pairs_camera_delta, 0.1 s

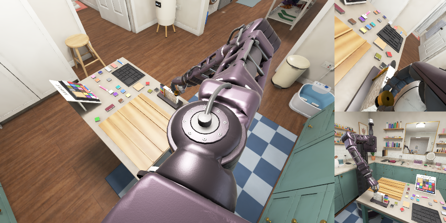R 50 -103 799, 0 56 83, -66 -62 42, 20, tips 13 22 105, 20 56 105, 5 55 106, -8 34 55, -18 33 50. Base. Head -64 56. Camera 706, 0 -56 -83

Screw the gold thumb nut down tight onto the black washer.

position x=-2 y=-1 z=+1 rotation rx=+0.4 ry=+4.2 rz=+6.6 grip=-14 thumb thumb_x=+0 thumb_y=+3 thumb_z=+0 index index_x=+0 index_y=+0 index_z=+0 middle middle_x=+0 middle_y=-2 middle_z=+0 ring ring_x=+0 ring_y=+0 ring_z=+0 little little_x=+0 little_y=+0 little_z=-1 | base forward=+0 left=+0 turn_left=+0.0 | head pan=+0.1 tilt=+0.0
